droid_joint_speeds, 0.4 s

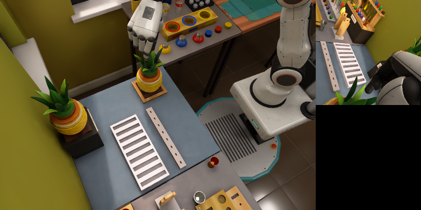R joints 44 18 85 12 95 -128, 552 -267 271, 6 2 -100, 69 73 6, 21, tips 21 37 176, 22 96 178, 9 62 100, -14 58 89, -30 56 80. Torso joints 461. Base. Camera 793 313 982, -22 -43 -88, -92 39 4

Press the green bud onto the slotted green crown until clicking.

[0.00, -0.03, -0.29, -0.17, 0.32, 0.07, 0.73, 0.000, -0.027, 0.000, -0.002, 0.029, 0.000, 0.000, 0.000, 0.006, 0.000, 0.001, 0.007, 0.001, -0.001, 0.009, 0.000, 0.000, 0.000, 0.000]
